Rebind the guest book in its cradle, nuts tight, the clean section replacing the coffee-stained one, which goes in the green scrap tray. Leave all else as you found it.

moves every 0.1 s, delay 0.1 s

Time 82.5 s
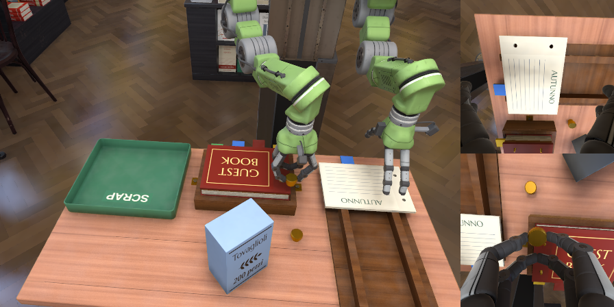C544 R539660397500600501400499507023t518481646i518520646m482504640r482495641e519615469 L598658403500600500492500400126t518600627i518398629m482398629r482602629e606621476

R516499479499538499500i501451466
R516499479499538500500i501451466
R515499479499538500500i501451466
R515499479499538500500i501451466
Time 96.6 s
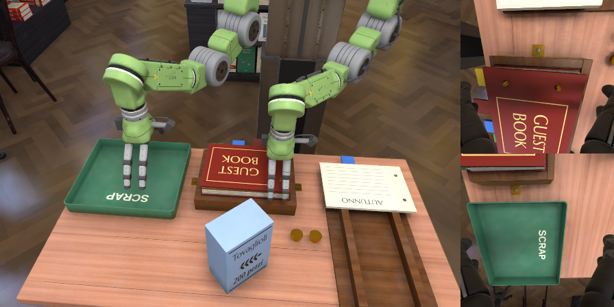C544 R444657408500600500491500400126t519399628i518602629m482602629r482398629e485622467 L532672413501599512492512401126t518600628i518398629m482399629r482602628e582618463

R516504509t500508507i500490506m500490506r500510506 L512491504497500501500t500491508i500510506m500510506r500490506
R521505512t500511510i500487508m500487509r500513509 L517490506497500500500t500487511i500513508m500513508r500487508
R523506514t500512509i500488507m500487508r500513508 L518490506497500500500t500489509i500512507m500513508r500487508
R524508514500501500500t500513509i500489507m500489507r500511507 L518492504497500500500t500489508i500511507m500511507r500488508
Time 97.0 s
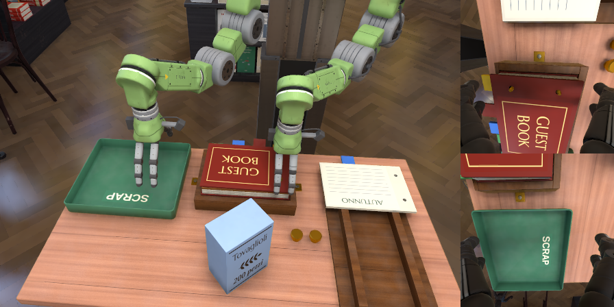C544 R451659411500600500491500400126t519408635i518592635m482592635r482407635e489624472 L537669414500600509492509401126t518590636i518408635m482409636r482592635e586618466

R523508513t500514509i500489507m500490506r500510506 L518495503497501500500t500489507i500511508m500512508r500488508
R522508513t500511507i500489508m500488508r500512508 L518499501497501500500t500490506i500511507m500511507r500489507
R522508513t500509505i500489507m500489507r500511507 L517502500497501500500t500491505i500512507m500510506r500489506
R523508513500500498500t500508503i500488505m500489505r500511505 L516504500497501501500t500493503i500513504m500511503r500489504
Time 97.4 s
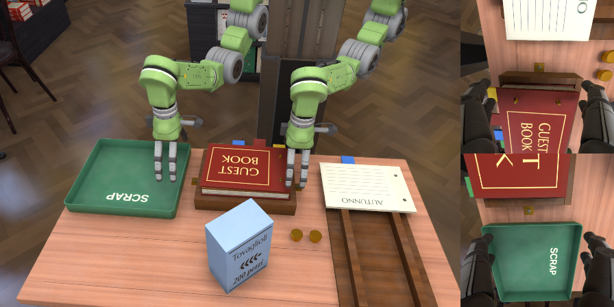C544 R461663417500600500490500400126t519423645i518580643m482580643r482420643e496628479 L544667415500600504491504401126t518578644i518420643m482422644r482579643e591619471

R523508513500500497500t500507501i500486502m500487502r500513502 L515506500497501502500t500494502i500511503m500511502r500490503
R520509511500501497500t500506501i500488501m500488501r500512501 L511508501498500503500t500494501i500510501m500511501r500490501
R516510509t500504500i500489500m500489500r500512500 L506509501499500503500t500495500i500511500m500512500r500487500
R510511506500500497500t500504500i500489500m500489500r500511500 L503509500500500502500t500495500i500512500m500512500r500488500
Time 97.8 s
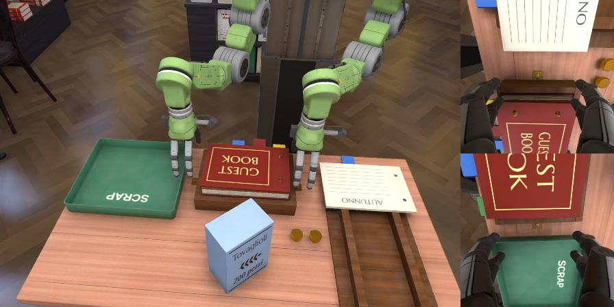C544 R470667422503600499490499401117t519431647i518564647m482565647r482435647e500632486 L550670414496600500490500401120t518569647i518434647m482435647r482567647e596623475

R504512503500500497500t500507500i500489500m500489500r500511500 L501508500500500503500t500492500i500511500m500511500r500489500
R501510501500500497500t500509500i500489500m500489500r500511500 L500508501501500503500t500491500i500512500m500511500r500488500
R501509501500500497500t500510500i500496500m500496500r500504500 L501507501500500503500t500491500i500505500m500505500r500495500
R500507501499500497500t500509500i500496500m500496500r500504500 L501504501500500503500t500492499i500505500m500505500r500495500
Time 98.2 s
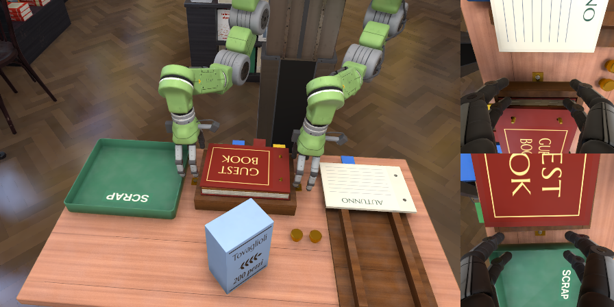C544 R472672423507600499490500401096t519440647i518552647m482552647r482448647e501635488 L550674414492600501490500401096t518560647i518448647m482449647r482552647e597626476

R500507502t500508500i500497500m500496500r500503500 L501501501500500503500t500491500i500503500r500497500
R500504501500500498500t500502500i500499500m500499500r500501500 L501499501500500502500t500498500i500502500m500502500r500498500
R501500500500500497500t500507500i500483499m500484499r500517499 L501500501500500502500t500496501i500513500m500512500r500487500
Rt500500499i500499500m500499500r500502500 Lt500500499i500501500m500501500r500499500
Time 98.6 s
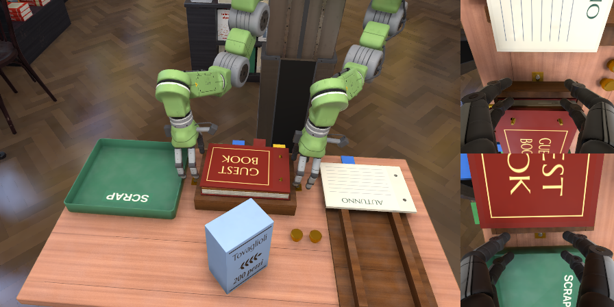C544 R472675423511599499490500401085t519448647i518549647m482549647r482450647e501637488 L550675414489599501490500401085t518552647i518451647m482451647r482549647e598627477

Rt500502500i500499500m500499500r500501500 L501500501500500501500t500498500i500502500m500502500r500498500
Rt500501499i500507500m500506500r500493500 L501499501t500497500i500495500m500495500r500505500
Lt500497500
hold
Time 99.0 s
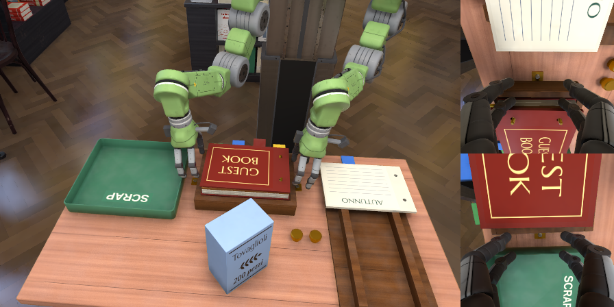C544 R472675423512599499490500401080t519451647i518547647m482547647r482453647e500637487 L550675414487599501490500401080t518549647i518454647m482454647r482546647e598627477

Rr500499500
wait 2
R503500501 L498499501
R506500501 L495499501
R506500501 L495499502
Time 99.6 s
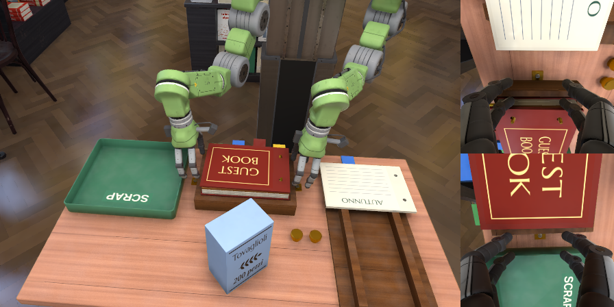C544 R473675423512599499490500401080t519452646i518548647m482548647r482452647e501637487 L549675414487599501490500401080t518548647i518452647m482452647r482548647e598627477

R505499500e502498501 L496499502
R505499500 L496499501500500500500
L497500501
R504499501
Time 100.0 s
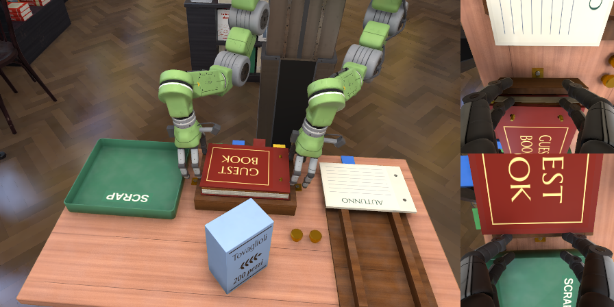C544 R474675422512599499490500401080t518452646i518548647m482548647r482452647e501636488 L547675414488599501490500401080t518548647i518452647m482452647r482548647e597626477

hold
Rt500499501 L498499501
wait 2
R503496500i500499500 L498496501
R503493499 L498492501
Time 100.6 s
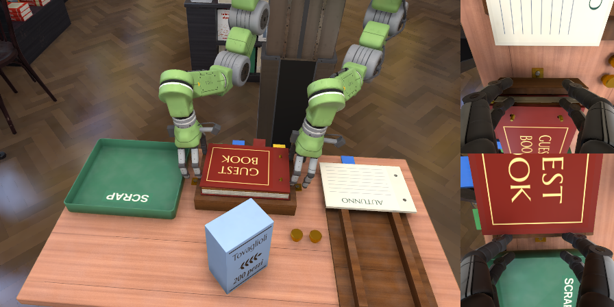C544 R475675422511599499489500401080t518452647i518548647m482548647r482452647e501636488 L548675414488599501490500401080t518548647i518452647m482452647r482548647e597626477

R503489499t501499500 L498488501
R504486500 L498486501r500501500
R504486501 L498486501
R503487501t501500499 L498486501m500500499r500501499
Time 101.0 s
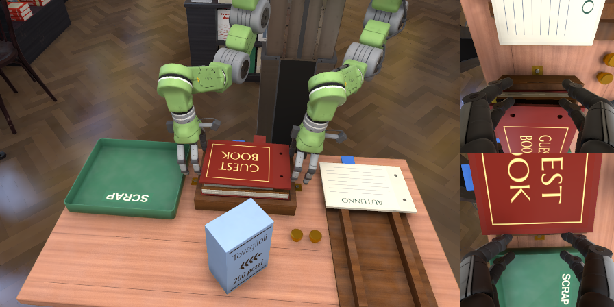C544 R474670422511599499489500401080t518452647i518548647m482548647r482452647e501633488 L547670414488599501490500401079t518548647i518452647m482452647r482548647e597624476

R504492500 L498491501
R504497500 L498496501
Lm500499500r500501500
Rt501500500i500501500
R505499501 L499498501
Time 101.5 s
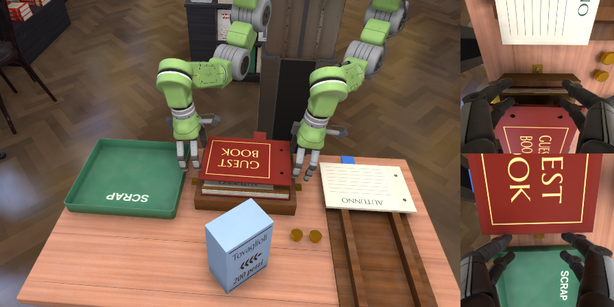C544 R474667422511599499489500401080t518452646i518548647m482548647r482452647e501630487 L547667414488599501490500401079t518548647i518452647m482452646r482548646e597623476

R510498500 L504497501
R517497498 L512497500
R526495497 L521495499
R534494497500499499500 L528494497r500501501
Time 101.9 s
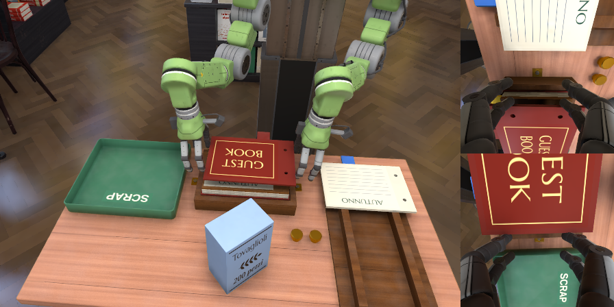C544 R478667421511599499489500401080t518452646i518548647m482548647r482452647e502630488 L551667414488599501490500401079t518548647i518452647m482452646r482548646e598623477

R539494496 L533494497m500499501
R541495495 L535494496500499500500
R542496494 L536495496
R542497494t501500501 L536497496
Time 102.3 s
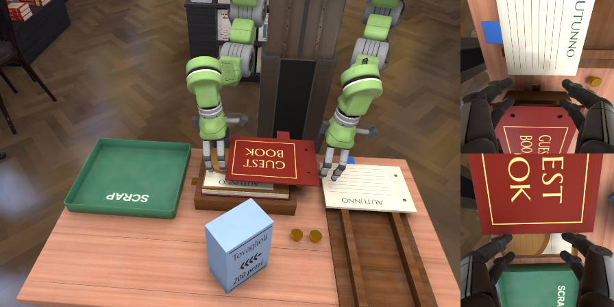C544 R494665419511599499490500400080t518452646i518548647m482548647r482452647e505629489 L567665412488599501491500400079t518548647i518452647m482452647r482548647e602622479

R542498495 L536498495
R542498495 L536499495
R542499495i500500499 L536499495
R542499494 L536499495
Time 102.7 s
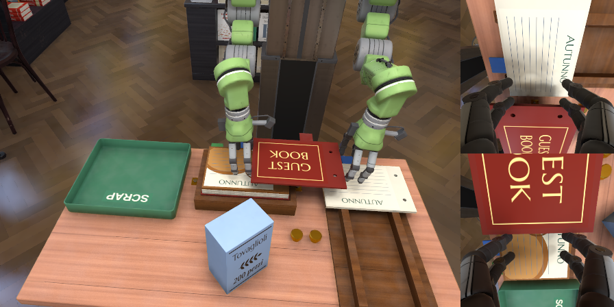C544 R510664416511599499490500400080t518452647i518548647m482548647r482452647e508630489 L584664409488599501491500400079t518548647i518452647m482452647r482548647e605622481

R542499494 L536499495m500499499r500501499
R542498495499499499500t501500499 L536499495
R541498494 L535500494
R541499492i500501500 L535500493
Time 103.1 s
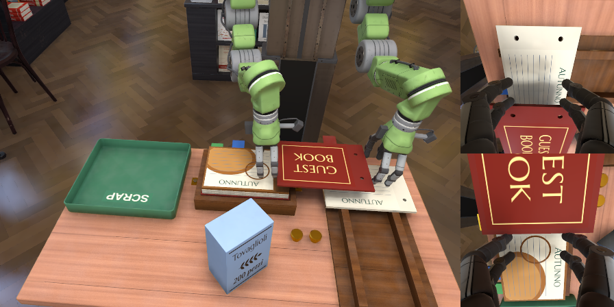C544 R527665413510599499491500400080t519452647i518548646m482548647r482452647e512632485 L600664406488599501491500400079t518548647i518452647m482452646r482548646e607622480

R540500489 L534501490
R539500486i500501501 L533502486
R536501482 L530503482
R533502477i500500501 L527504478
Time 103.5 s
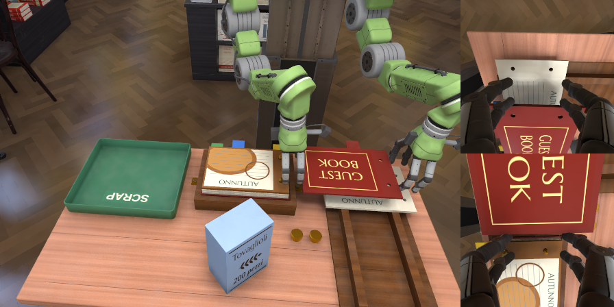C544 R543665407510599499491500400080t519452646i518548646m482548647r482452647e517634477 L616665400488599501491500400079t518548647i518452647m482452646r482548646e610622474

R528504473 L522505473
R523505469 L517506469m500498500r500501501
R516505467 L510507467
R511505465499499498500t501500501 L505507465499500500500
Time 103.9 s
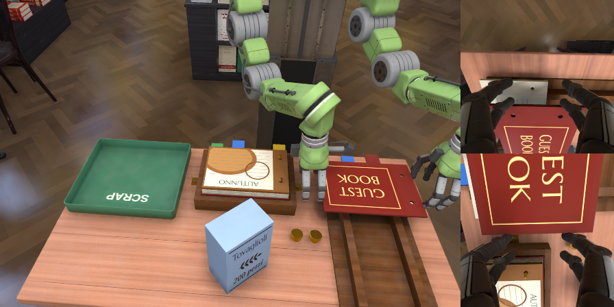C544 R553668394510599499491500400080t519452646i518548647m482548647r482452647e523633465 L626668388488599502491501400079t518548647i518452647m482452646r482549646e615622462

R506506464 L499507465
R502506464 L496507465499500500500
R500506464 L494508464
R500506464 L493508463
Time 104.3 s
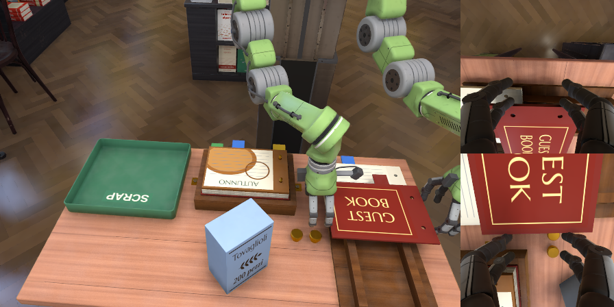C544 R554672378511599500492501400080t519452647i518548647m482548647r482452647e525628452 L627672372488599502492501400079t518548647i518452647m482452646r482548647e618620447

R500507464 L493508464m500498501
R500507464 L493508465
R500508468i500500499 L493509469
R501509475t501500499 L494511475
